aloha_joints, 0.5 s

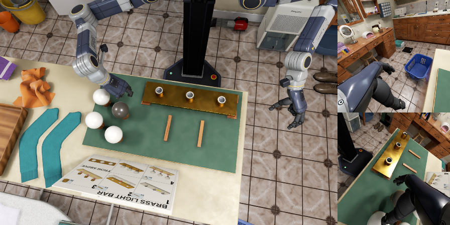R joints 58 81 -74 81 95 -99 -58, 462 -317 1030, -11 -33 -94, 11 93 -34, 96, tips 15 -10 123, 24 104 125, 6 104 125, -10 40 66, -21 40 60. L joints 84 99 -105 108 54 -44 101, 507 394 1016, 32 -29 -90, -68 -74 0, 86, tips 15 4 124, 24 -97 125, 7 -97 125, -10 -41 66, -21 -39 59. Torso joints 615. Base. Camera 841 16 1895, -32 -10 -94, -13 99 -6
[1.458, 1.727, -1.837, 1.877, 0.942, -0.766, 1.759, 0.90, 0.015, 0.004, 0.124, 0.024, -0.097, 0.125, 0.007, -0.097, 0.125, -0.010, -0.041, 0.066, -0.021, -0.039, 0.059, 1.018, 1.421, -1.286, 1.407, 1.665, -1.734, -1.014, 1.00, 0.015, -0.010, 0.123, 0.024, 0.104, 0.125, 0.006, 0.104, 0.125, -0.010, 0.040, 0.066, -0.021, 0.040, 0.060, 0.615, 0.000, 0.000, 0.000]

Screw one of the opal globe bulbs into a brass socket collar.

[1.457, 1.728, -1.837, 1.876, 0.944, -0.766, 1.757, 0.90, 0.015, 0.004, 0.124, 0.024, -0.098, 0.126, 0.007, -0.097, 0.125, -0.010, -0.041, 0.065, -0.021, -0.039, 0.059, 1.072, 1.470, -1.314, 1.268, 1.603, -1.795, -1.591, 1.00, 0.015, -0.011, 0.123, 0.024, 0.105, 0.124, 0.006, 0.105, 0.125, -0.010, 0.040, 0.066, -0.021, 0.040, 0.060, 0.614, 0.000, 0.000, 0.000]
